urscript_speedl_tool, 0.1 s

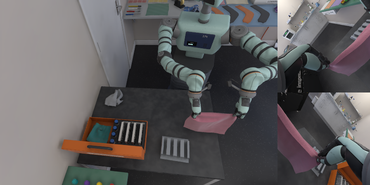R 234 777 405, -1 100 0, -4 0 -100, 0, tips 12 29 105, 17 40 105, 4 39 105. L 429 751 382, 0 100 0, 20 0 98, 0, tips 11 -36 104, 19 -40 105, 2 -40 105. Base. Camera 1010, -6 80 59, 100 8 0

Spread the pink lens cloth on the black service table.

speedl(in_tool([-0.013, -0.045, 0.073, 0.01, 0.04, 0.00]), a=5) # right
rq_move(255) # right
set_thumb([0.000, 0.000, 0.000]) # right
set_index([0.000, 0.000, 0.000]) # right
set_middle([0.000, 0.000, 0.000]) # right
speedl(in_tool([0.024, 0.040, 0.076, 0.00, 0.00, 0.00]), a=5) # left
rq_move(255) # left
set_thumb([0.000, 0.000, 0.000]) # left
set_index([0.000, 0.000, 0.000]) # left
set_middle([0.000, 0.000, 0.000]) # left
set_base([0.000, 0.000, 0.00])
